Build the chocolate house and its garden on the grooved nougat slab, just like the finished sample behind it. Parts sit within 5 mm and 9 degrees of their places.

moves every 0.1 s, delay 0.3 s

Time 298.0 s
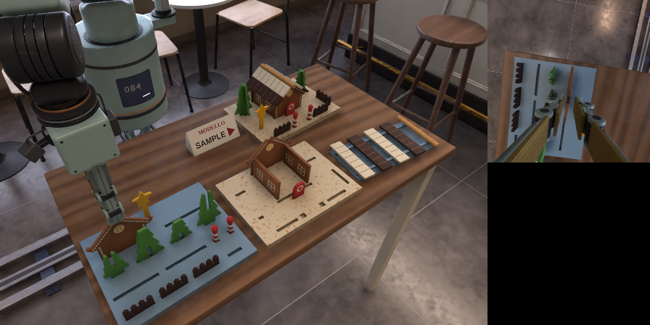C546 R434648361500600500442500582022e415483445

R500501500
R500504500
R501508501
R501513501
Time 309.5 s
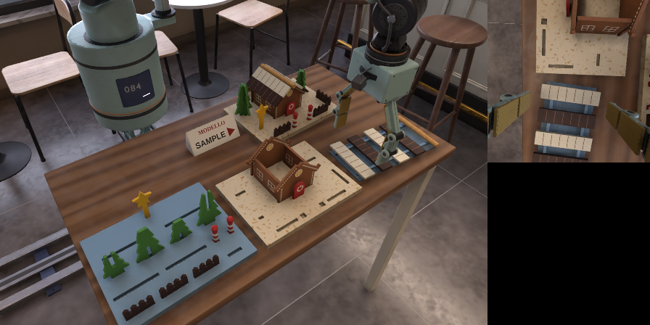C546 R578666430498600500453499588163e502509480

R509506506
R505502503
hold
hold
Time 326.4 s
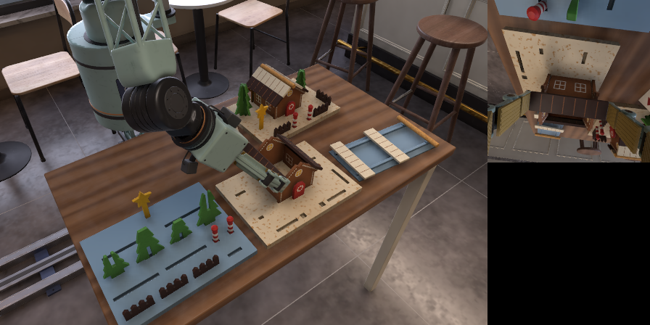C546 R510660402554576536444500583143e438500436

R503507502500500499500
R502505502
R501503501
R501502501
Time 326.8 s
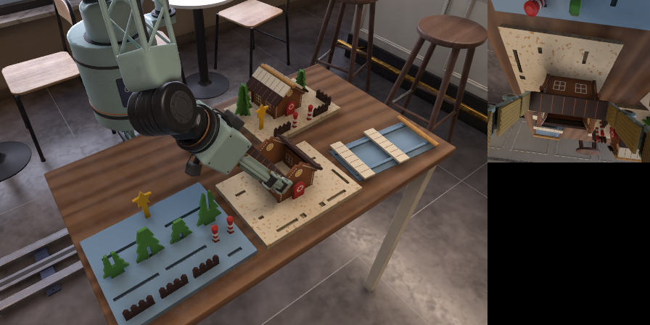C546 R512662403553576537443499582143e440502435

hold
hold
hold
R500500500500500500518
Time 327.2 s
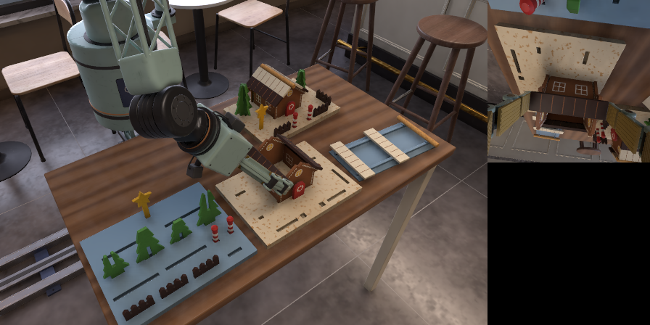C546 R512664403554576536444500583143e440502435

hold
hold
hold
hold
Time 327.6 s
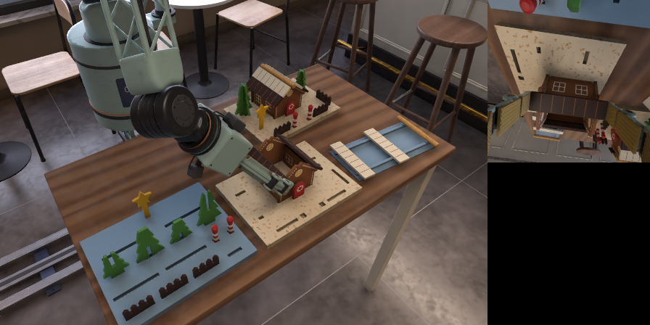C546 R513664403554576536444500583146e440502435

hold
R498498498
R496495497
R493490495
R493487495
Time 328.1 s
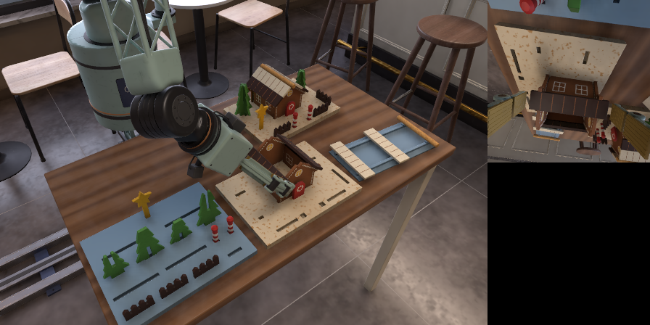C546 R513664403554576536444500583161e440502435

R496486496
R501486499500500501500
R511485503499500502500
R521483508498500504503
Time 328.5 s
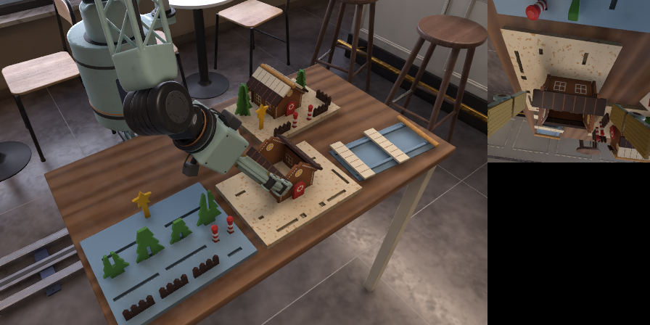C546 R510659402554576536444500583161e438500436

R534483514496501507500
R544483518493502510500
R548484521491502512500
R549486521491502513500
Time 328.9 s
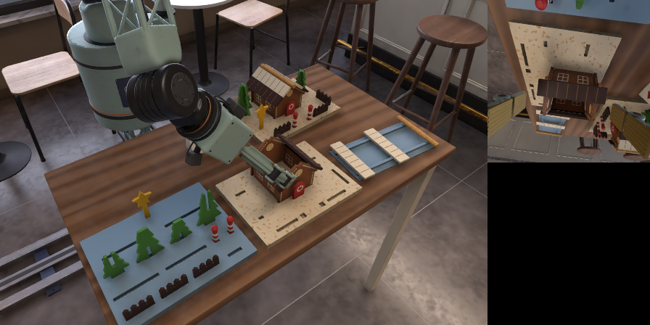C546 R515653403551578535444500583163e442494443

R549489522491503513500
R550492523491503513500
R550495523491502513500
R549501522491502513500
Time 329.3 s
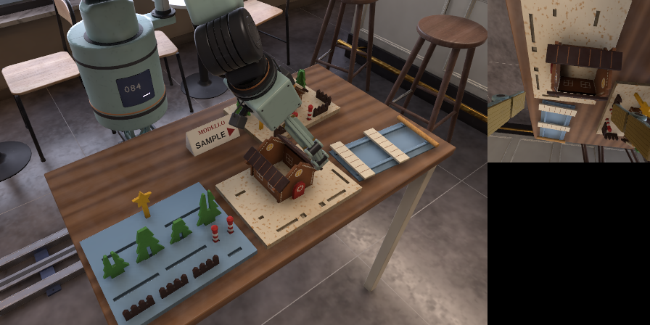C546 R535647411538589525447499585164e457487460

R548510522491502513500
R545519521491502513500
R539530517492502512500
R531539514492503511500
